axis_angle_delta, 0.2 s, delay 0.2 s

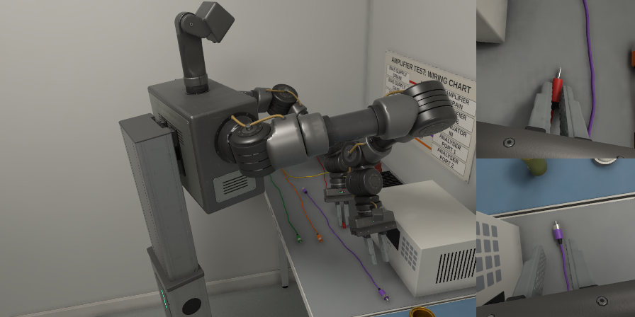R 343 -388 106, -13 -45 -88, -96 28 0, 26. L 460 -123 15, -23 -41 -88, -87 49 0, 11. Base. Camera -293 -930 836, 38 81 -45, 88 -47 -11

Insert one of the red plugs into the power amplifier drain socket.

right position: 0.0 0.0 0.0
left position: -0.7 -0.4 3.2; rotation: 0.01 -0.04 1.00 3.1; gripper: 0.0
base: 0.0 0.0 0.0
